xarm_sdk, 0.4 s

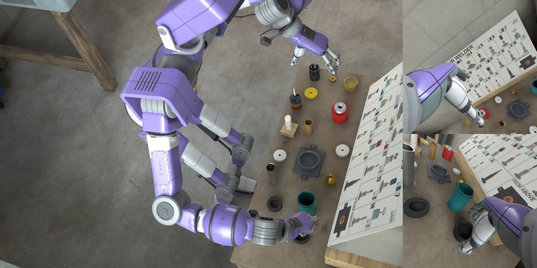R 472 -319 43, 1 1 -100, 64 77 2, 78, tips 15 1 124, 24 94 126, 6 93 125, -10 40 66. L 443 39 419, 0 0 -100, -100 0 0, 96, tips 15 12 123, 23 -106 124, 6 -106 125, -10 -40 66. Base. Camera 709 -817 1527, -38 42 -82, 91 35 -23
right.set_servo_cartesian([472.4, -319.5, 43.1, 179.1, 0.3, 140.1])
right.set_gripper_position(693)
right.move_thumb(15.2, 0.6, 124.3)
right.move_index(23.8, 94.2, 125.7)
right.move_middle(5.8, 93.4, 125.3)
right.move_ring(-10.0, 40.4, 66.1)
left.set_servo_cartesian([442.7, 38.6, 419.0, 179.9, -0.1, -89.9])
left.set_gripper_position(850)
left.move_thumb(15.1, 12.3, 123.0)
left.move_index(23.2, -105.6, 124.3)
left.move_middle(5.9, -106.2, 125.3)
left.move_ring(-10.3, -39.8, 66.1)
base.move(0.0, 0.0, 0.0)

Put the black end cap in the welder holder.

right.set_servo_cartesian([472.9, -319.1, 26.1, 178.9, 0.1, 140.1])
right.set_gripper_position(567)
right.move_thumb(15.2, 8.6, 124.3)
right.move_index(23.8, 88.0, 125.6)
right.move_middle(6.4, 85.4, 125.3)
right.move_ring(-10.0, 40.4, 66.0)
left.set_servo_cartesian([443.0, 38.6, 419.1, 179.9, -0.1, -89.9])
left.move_thumb(15.1, 12.0, 123.1)
left.move_middle(5.5, -106.3, 125.3)
left.move_ring(-10.3, -39.8, 66.0)
base.move(-0.1, 0.2, 0.0)
